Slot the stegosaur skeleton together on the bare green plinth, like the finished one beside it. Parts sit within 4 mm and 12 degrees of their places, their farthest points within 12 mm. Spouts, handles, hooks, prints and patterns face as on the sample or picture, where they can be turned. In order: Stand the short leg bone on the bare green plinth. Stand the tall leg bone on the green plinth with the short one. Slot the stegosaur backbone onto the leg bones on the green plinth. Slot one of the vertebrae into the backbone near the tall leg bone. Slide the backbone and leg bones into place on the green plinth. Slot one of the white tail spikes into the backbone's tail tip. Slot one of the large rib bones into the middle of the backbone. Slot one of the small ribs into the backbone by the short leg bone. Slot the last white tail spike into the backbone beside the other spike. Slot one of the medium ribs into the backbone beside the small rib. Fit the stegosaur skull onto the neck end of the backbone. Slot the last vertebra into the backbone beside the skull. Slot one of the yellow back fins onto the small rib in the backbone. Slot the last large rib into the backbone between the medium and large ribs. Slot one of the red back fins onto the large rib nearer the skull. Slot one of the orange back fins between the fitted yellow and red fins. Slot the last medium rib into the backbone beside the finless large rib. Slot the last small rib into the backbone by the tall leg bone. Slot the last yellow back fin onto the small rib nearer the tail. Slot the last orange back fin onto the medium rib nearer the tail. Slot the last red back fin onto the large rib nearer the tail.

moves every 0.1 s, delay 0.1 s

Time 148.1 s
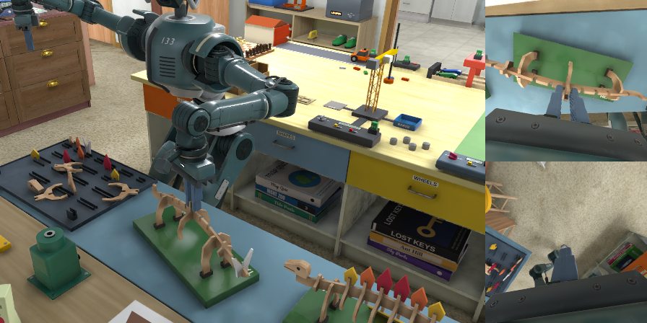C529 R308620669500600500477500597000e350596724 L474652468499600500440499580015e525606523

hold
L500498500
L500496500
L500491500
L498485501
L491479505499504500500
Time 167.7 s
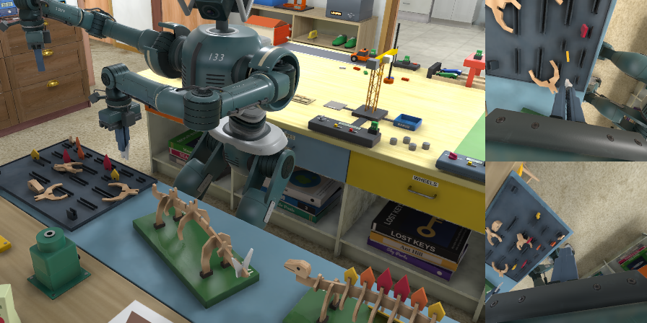C529 R340620611500600500462500593000e372597671 L417656545499600501562500578005e478605499

B500530513
B500527512
B501523511
B501519509
B500515507
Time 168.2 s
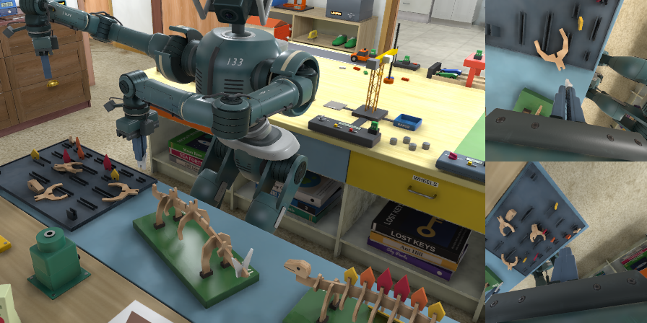C529 R352620593500600500458500591000e381597656 L433656531499600501558500581005e495605489

B500510505
B500506503
hold
hold
hold
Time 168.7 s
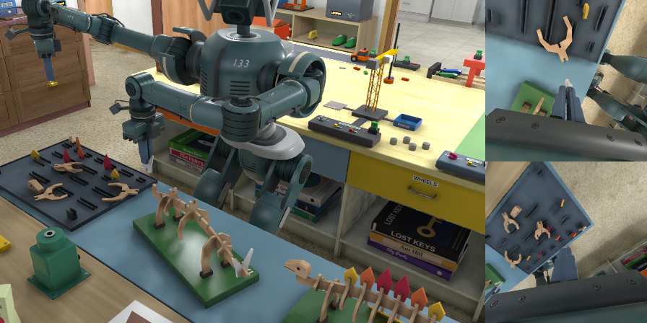C529 R356620588500600500456500590000e384597651 L437656528499600501557500582005e500605486

R505498495 L500495500
R512497489500499500500 L501489498500499500500
R521500480 L504482494500498500500
R529505473500498500500 L508478489500496500500
R536509467500498500500 L513475481500493500500
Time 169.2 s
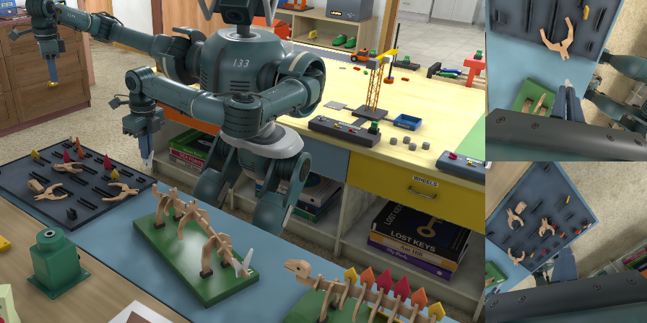C529 R360620584500600500456500590000e383595649 L437652527499600500556500583005e501603486

R540511464500498500500 L518475475500490500500
R541513462500498500500e495484477 L522479469500487500500
R541515462500498500500e496481474 L523483466500486500500
R541515462500498500500 L525487464500486499500
R541515463500497499500 L525490464500486499500
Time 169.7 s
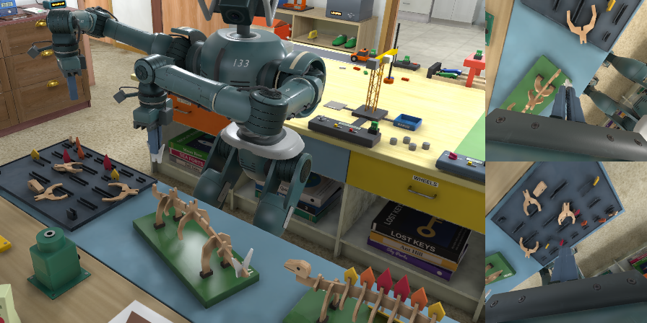C529 R382627563499600500452499588000e380588639 L448640511499600500537500593005e514598479

R540515462499497499500 L525492463500485500500
R540515462499498500500 L526494463500485500500
R541515462499498500500e503484455 L526494463500485499500
R541515462500498500500e506485452 L526495463500486499500
R540515462500498500500e509489450 L526496463500486500500
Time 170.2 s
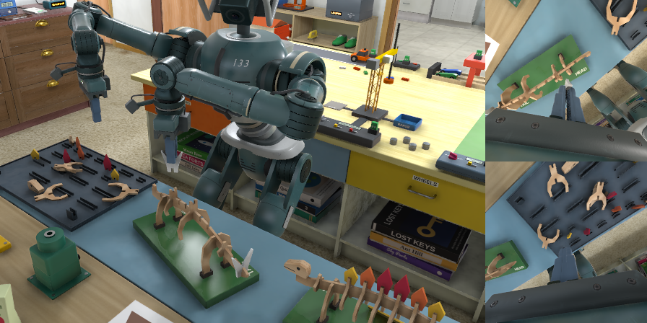C529 R404635543500600500448500585000e380580617 L461636492499600501511500599005e531597473

R540516462499497500500e512493449 L526496463500485500500
R540515462e515495450 L525495463500485500500
R540515462499498499500e518498449 L525495463499485499500
R541515462500498499500 L526496463499485499500
R541515462500497500500 L526496462500485500500
